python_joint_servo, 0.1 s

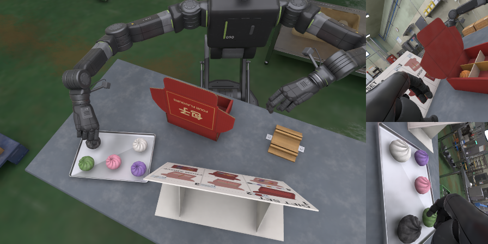R joints 95 69 -69 58 94 -61 -59, 613 -599 60, 26 -35 -90, 80 59 -1, 40, tips 15 9 125, 15 84 125, 6 44 74, -10 40 66, -22 39 60. L joints 97 48 -66 101 104 -51 -13, 546 77 163, 19 -37 -91, -40 82 -42, 31, tips 15 -24 124, 23 -69 125, 6 -70 125, -10 -40 66, -22 -39 59. Torso joints 170. Base. Camera 1025 -185 857, -52 -6 -85, -4 100 -5
right.servo_j([1.661, 1.198, -1.210, 1.016, 1.642, -1.057, -1.038])
right.gripper.move(0.040)
right.move_thumb(0.015, 0.009, 0.125)
right.move_index(0.015, 0.084, 0.125)
right.move_middle(0.006, 0.044, 0.074)
right.move_ring(-0.010, 0.040, 0.066)
right.move_little(-0.022, 0.039, 0.060)
left.servo_j([1.699, 0.842, -1.152, 1.769, 1.820, -0.888, -0.226])
left.gripper.move(0.031)
left.move_thumb(0.015, -0.024, 0.124)
left.move_index(0.023, -0.069, 0.125)
left.move_middle(0.006, -0.070, 0.125)
left.move_ring(-0.010, -0.040, 0.066)
left.move_little(-0.022, -0.039, 0.059)
torso.move(0.170)
base.move(0.000, 0.000, 0.000)

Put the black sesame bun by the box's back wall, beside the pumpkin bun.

right.servo_j([1.660, 1.199, -1.210, 1.020, 1.640, -1.055, -1.035])
right.move_thumb(0.015, 0.008, 0.125)
right.move_middle(0.006, 0.044, 0.073)
right.move_little(-0.021, 0.039, 0.060)
left.servo_j([1.698, 0.841, -1.152, 1.768, 1.820, -0.888, -0.227])
left.move_index(0.023, -0.070, 0.126)
left.move_little(-0.021, -0.039, 0.059)
